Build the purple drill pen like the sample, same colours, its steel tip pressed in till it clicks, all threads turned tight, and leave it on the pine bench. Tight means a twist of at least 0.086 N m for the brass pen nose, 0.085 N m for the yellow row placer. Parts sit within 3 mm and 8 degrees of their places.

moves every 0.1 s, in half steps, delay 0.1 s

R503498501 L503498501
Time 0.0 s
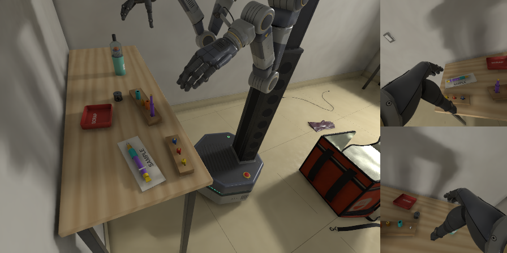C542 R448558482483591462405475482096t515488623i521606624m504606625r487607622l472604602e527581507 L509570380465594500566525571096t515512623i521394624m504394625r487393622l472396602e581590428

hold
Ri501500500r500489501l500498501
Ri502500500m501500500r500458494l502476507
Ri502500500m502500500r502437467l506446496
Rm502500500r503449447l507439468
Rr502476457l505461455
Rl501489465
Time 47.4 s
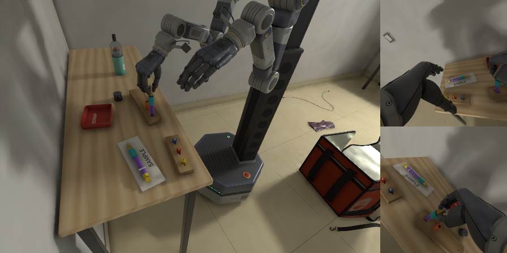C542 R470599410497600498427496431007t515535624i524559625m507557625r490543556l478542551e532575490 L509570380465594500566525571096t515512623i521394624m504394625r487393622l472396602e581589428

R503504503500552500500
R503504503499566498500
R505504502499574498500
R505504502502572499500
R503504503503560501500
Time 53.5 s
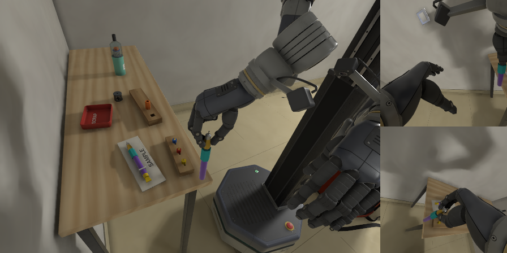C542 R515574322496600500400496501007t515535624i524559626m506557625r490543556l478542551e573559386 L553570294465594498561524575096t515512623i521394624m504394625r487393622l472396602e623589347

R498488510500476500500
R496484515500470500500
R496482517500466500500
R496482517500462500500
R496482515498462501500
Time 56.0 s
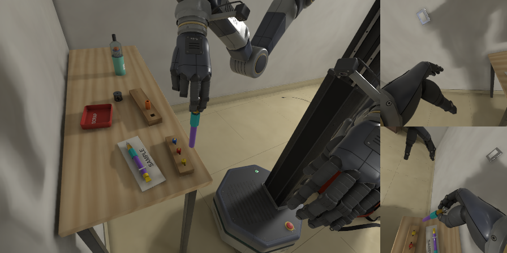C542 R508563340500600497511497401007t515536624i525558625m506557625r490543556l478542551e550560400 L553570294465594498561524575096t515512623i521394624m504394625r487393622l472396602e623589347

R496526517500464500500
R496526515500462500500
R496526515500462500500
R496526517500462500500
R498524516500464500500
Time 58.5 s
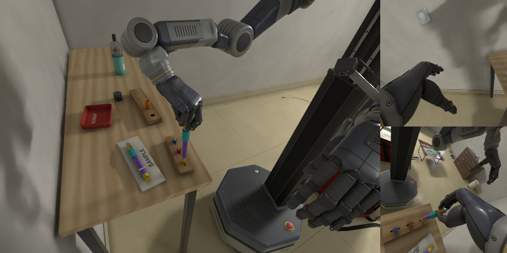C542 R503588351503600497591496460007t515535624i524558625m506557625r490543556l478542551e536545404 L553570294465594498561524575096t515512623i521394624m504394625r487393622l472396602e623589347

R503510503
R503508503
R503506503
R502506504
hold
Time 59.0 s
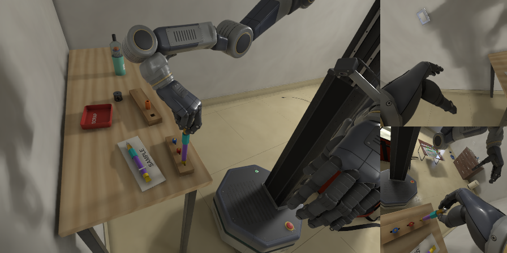C542 R504591351503600497591496460007t515535624i524558625m506556625r490543556l478542551e536546404 L553570294465594498561525575096t515512623i521394624m504394625r487393622l472396602e623589347

R501502502
hold
hold
R504502505501512502500
R504502505503524501500
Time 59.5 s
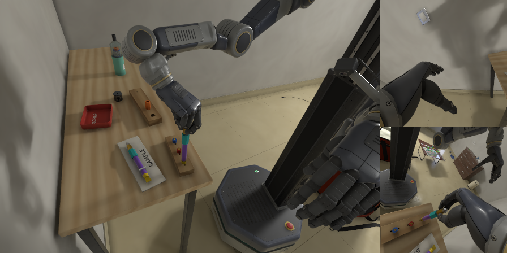C542 R503591350503600497591496459007t515535624i524558625m506557625r490543556l478542551e536545404 L553570294465594498561524575096t515512623i521394624m504394625r487393622l472396602e623589347

R503502507502530499500
R502502506502534499500
R502502506502558499500e539562514
R503504503500584500500
R504502505500598500500
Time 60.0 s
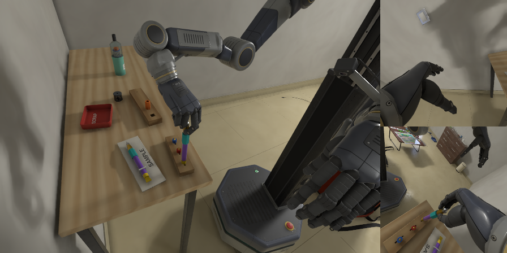C542 R504591351502600497567497426007t515535624i524558625m506557625r490543556l478542551e542558407 L553570294465594498561524575096t515512623i521394624m504394625r487393622l472396602e623589347

R504502505499604498500
R503504503499608498500
R503504503500608500500
R503502503500608500500
R503502503500608500500
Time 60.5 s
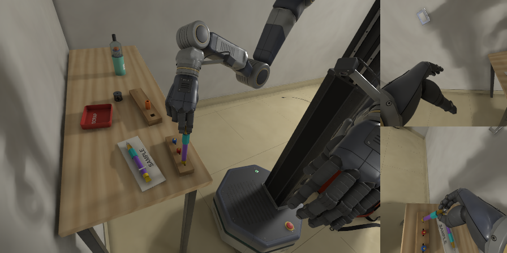C542 R504591351499600497466497406007t515535624i524558625m506557625r490543556l478542551e566579414 L553570294465594498561524575096t515512623i521394624m504394625r487393622l472396602e623590346

R503502501500608500500e557518497
R503502501500608500500
R503502501500608500500
R502502499500608500500
R502502499500608500500
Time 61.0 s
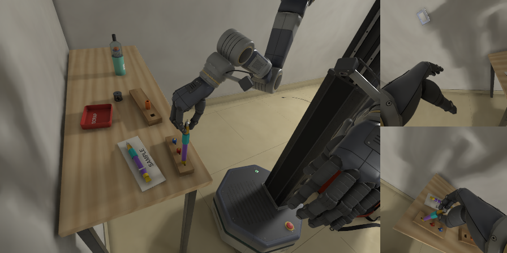C542 R504591351497600499402497479007t515535624i524558625m506557625r490543556l478542551e576579409 L553570294465594498561525575096t515512623i521394624m504394625r487393622l472396602e623590346

R502502499500608500500
R503502501500608500500
R503502501502606499500
R501502502502604499500
R501502502500600500500
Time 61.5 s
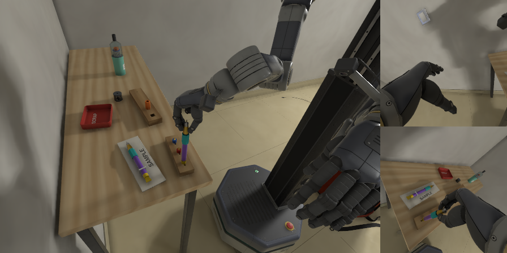C542 R504591351498600502429497570007t515535624i524558625m506556625r490543556l478542551e572563390 L553570294465594498561525575096t515512623i521394624m504394625r487393622l472396602e623590346

R501502502500588500500
R502502504502572499500
R502502504500548500500
hold
R503502503500504500500
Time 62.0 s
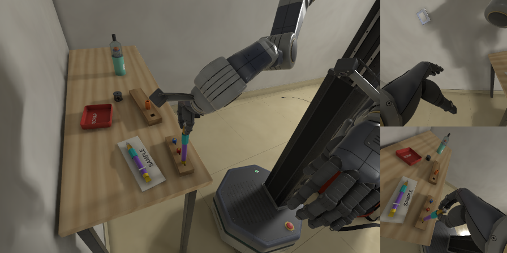C542 R504591351499600503476496597007t515535624i524558625m506556625r490543556l478542551e562545382 L553570294465594498561525575096t515512623i521394624m504394625r487393622l472396602e623590346

hold
hold
R502500504
R500496504
R501492502
R501484502
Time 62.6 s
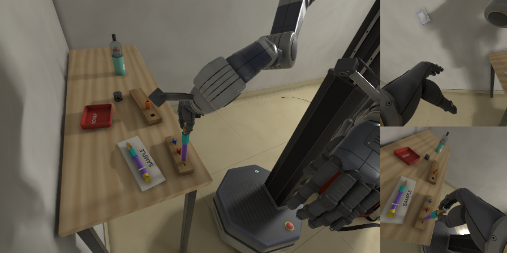C542 R504591351499600504476496597007t515535624i524558625m506557625r490543556l478542551e562545382 L553570294465594498561524575096t515512623i521394624m504394625r487393622l472396602e623590346

R502480504
R502486504t501514495i498492497
hold
hold
hold
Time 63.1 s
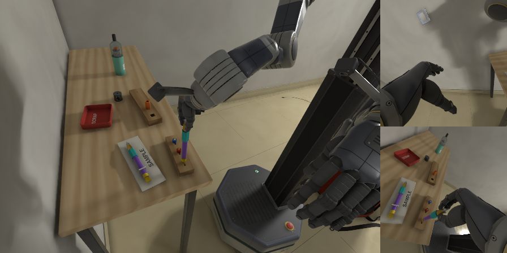C542 R504588351499600504476496597007t515535624i523558625m506557625r490543556l478542551e562545381 L553570294465594498561525575096t515512623i521394624m504394625r487393622l472396602e623590346

R502504504
R503512503
R503514503
R501508502
R501504502
R501504502
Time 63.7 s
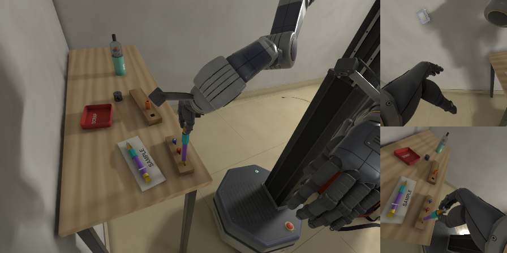C542 R504591351499600504476496597007t515535624i523558625m506557625r490543556l478542551e562545382 L553570294465594498561524575096t515512623i521394624m504394625r487393622l472396602e623590346

hold
R502502504
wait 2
Rt501507498i499496499m500498499
R502500504t500500501i500499500m500499500
Rt500498500i500501500m500502500
R502500504500496500500t500498500i500503500m500503500
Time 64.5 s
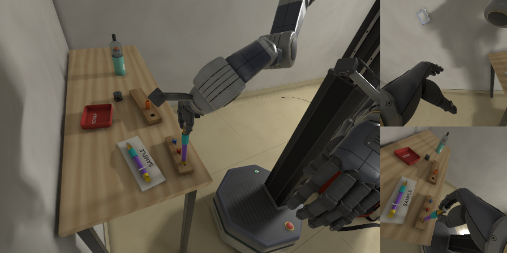C542 R504591351499600503476496597009t515534625i524559625m506557625r490543556l478542551e562545382 L553570294465594498561524575096t515512623i521394624m504394625r487393622l472396602e623590346

R502498504500476500500t500497499i500504500m500505500
R502498504500452500500t500494500i500507500m500509500r500499502l500499501
R503498503500428500500t500495500i500505500m500507500r500497503l501497503
R503498503500410500500i500503500r500498506l500499504e551590548
R504498505500402500500r500499504l501499503
